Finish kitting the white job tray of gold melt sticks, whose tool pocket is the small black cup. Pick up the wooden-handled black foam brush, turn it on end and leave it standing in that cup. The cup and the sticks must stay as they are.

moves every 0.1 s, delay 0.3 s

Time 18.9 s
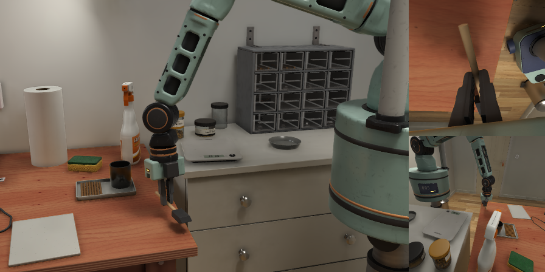C516 R478622507504600493586500552007e522481513

R463454552522500513500
R460457555522500513500
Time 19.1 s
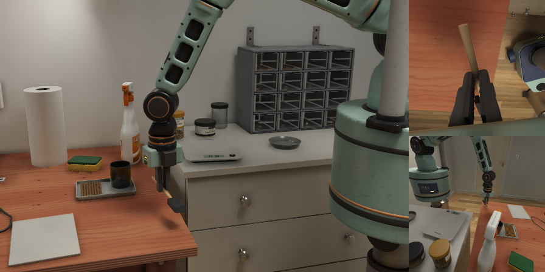C516 R475614512498600503586500552007e525475507

R458461558522500513500
R457464560522501512500
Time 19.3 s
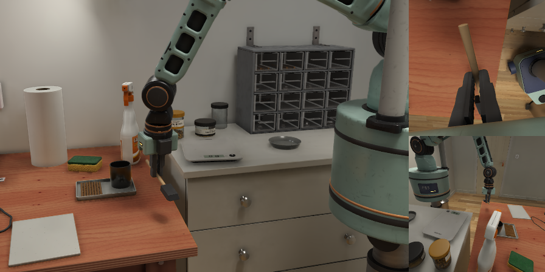C516 R470607519492599515586500552007e528471500

R456469562522501512500
R455472562522500512500
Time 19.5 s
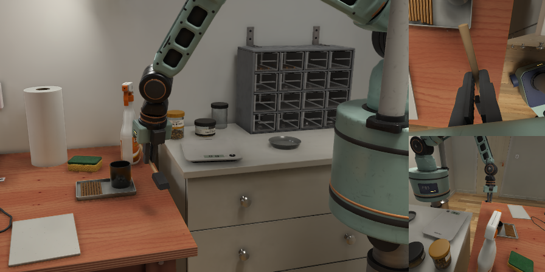C516 R463601528485596525586500552007e529470495

R455476562522500513500
R456479561522500513500
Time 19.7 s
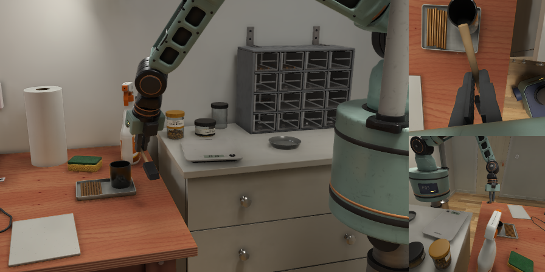C516 R457595537479591536586500551007e530471491

R460484555521500512500
R465488548519500511500
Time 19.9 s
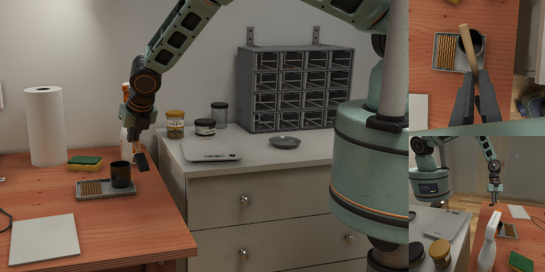C516 R450591546474585546586499551007e529475487

R473493537516499509500
R481496527512499507500
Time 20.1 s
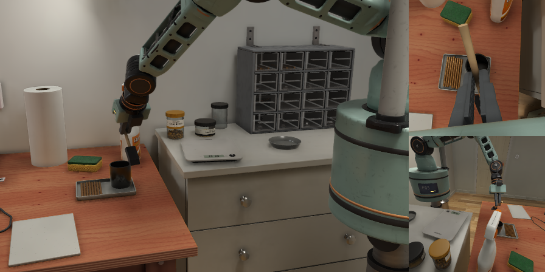C516 R443588556468577555586500550007e527482485

R489499516508499505500
hold
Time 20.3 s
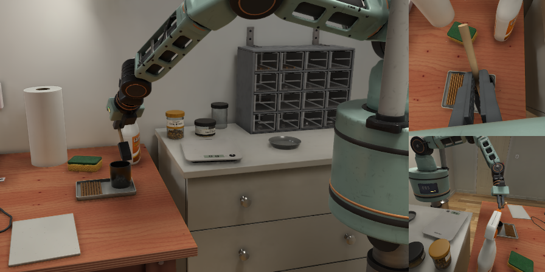C516 R437586563464570562586500550007e525490483

R498500503
hold
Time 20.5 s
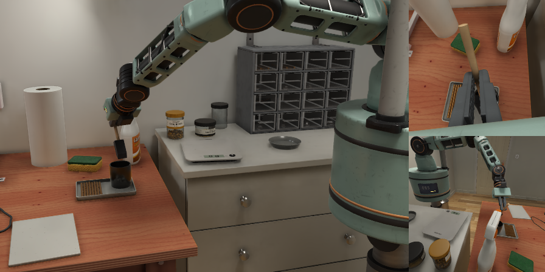C516 R434585567461564566586500551007e524496481

hold
hold
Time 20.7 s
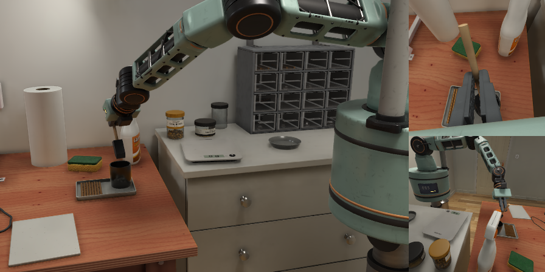C516 R433585568460562568586500551007e524499480

hold
hold
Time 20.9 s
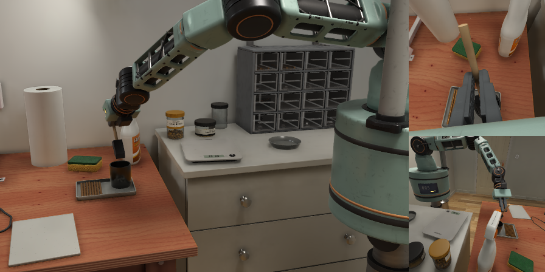C516 R433586568460562568586500551007e524500480

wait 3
R500508501501500500500
R500518501502500501500
R500533501503500501500
R500544501503500501500
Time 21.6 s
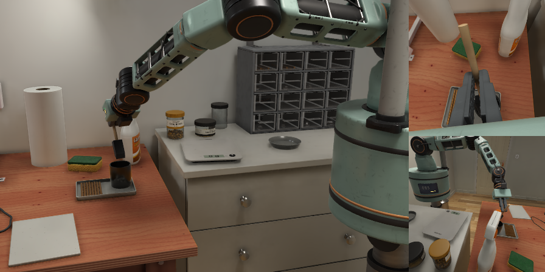C516 R433586568460562568586500551007e524500480

R500544501
R501539501
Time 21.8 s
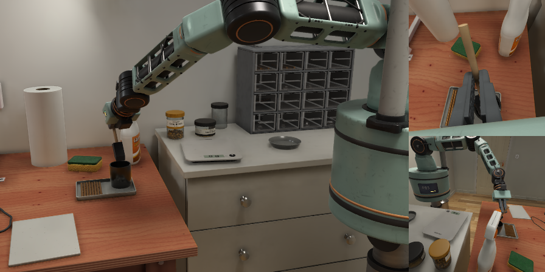C516 R433589568460561568586500551007e523502480

R501528501
R501518500
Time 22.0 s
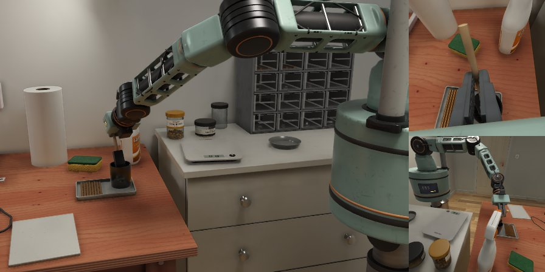C516 R433595569459560569586499551007e523509479

R501510500
hold
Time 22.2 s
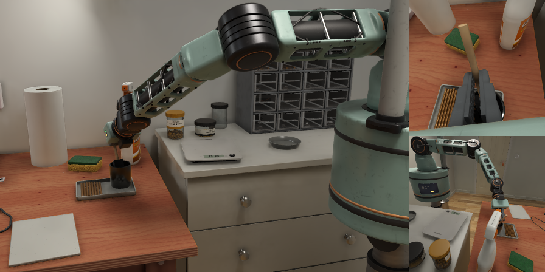C516 R433601569459559570586499551007e523516479

hold
hold
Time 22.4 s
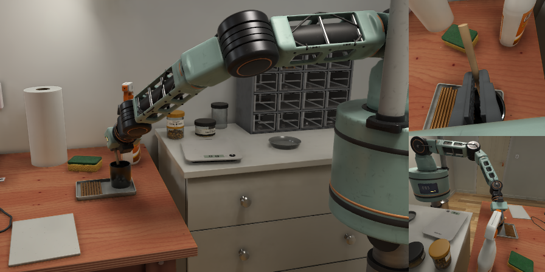C516 R433604569459559570586499551007e523519479

R500500500
hold
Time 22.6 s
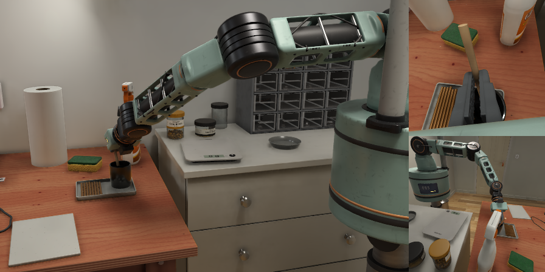C516 R433605569459559570586499551007e523520479

R500500500500500500540
R500500500500500500540
R500500500500500500540
R501499500500500500540
R501499500500500500540
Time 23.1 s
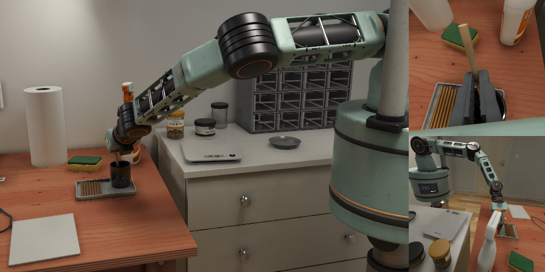C516 R433605569459559570586499551007e523520479

R501499500500500500540
R500499500500500500533
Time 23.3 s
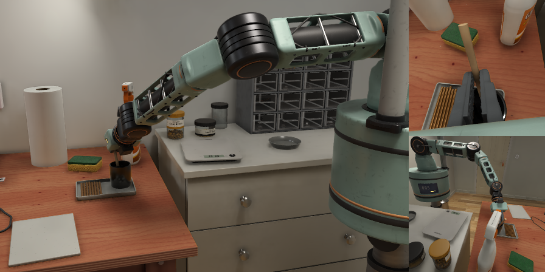C516 R433605569459559570586499551016e523520479

hold
hold
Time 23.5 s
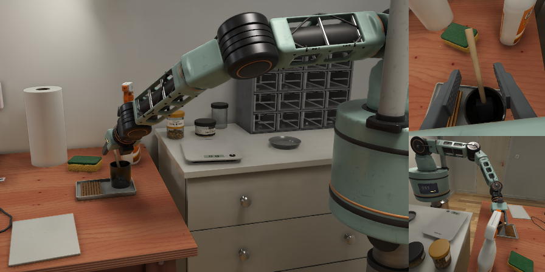C516 R433605569459559570586499551047e523520479

hold
hold
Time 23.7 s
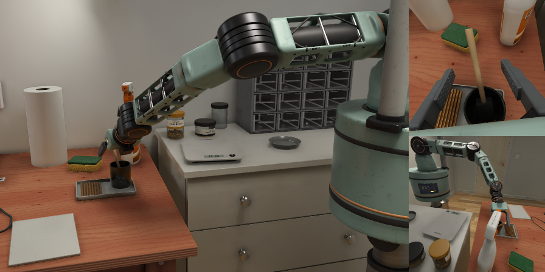C516 R433605569459559570586499551080e523520479

Re500497501
Re499492504
Re498490506
Re496489509
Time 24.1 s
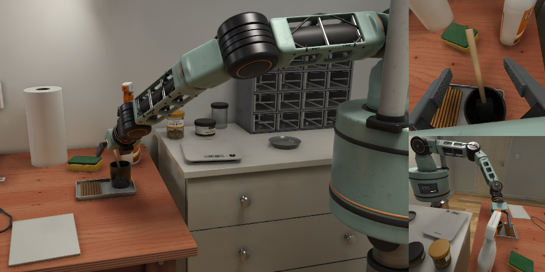C516 R433605569459559570586499551080e523520479

Re496488509
hold
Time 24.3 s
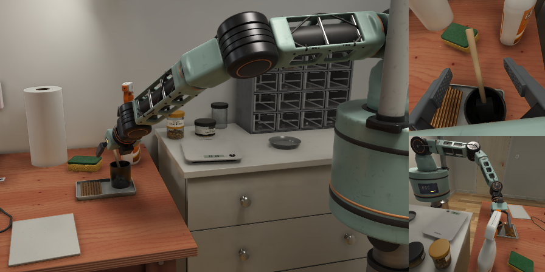C516 R433605569459559570586499551080e523519480

hold
hold
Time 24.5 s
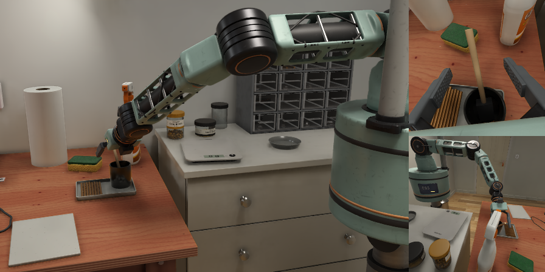C516 R433605569459559570586499551080e522518481

hold
hold
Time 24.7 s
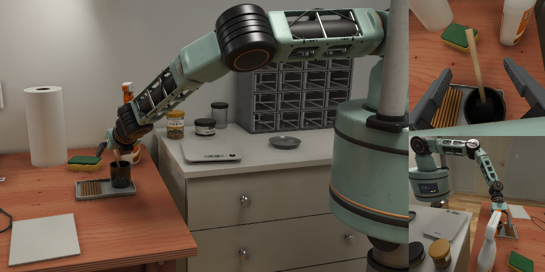C516 R433605569459559570586499551080e522516482

R501498499
R502496497
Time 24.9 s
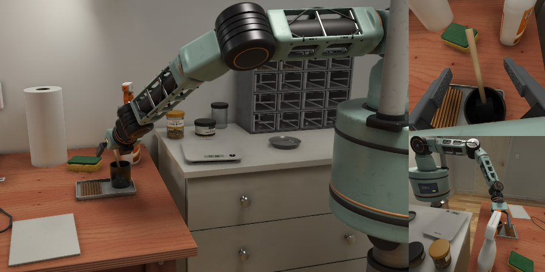C516 R433605569459559570586499551080e521515482

R504493493
R508485485
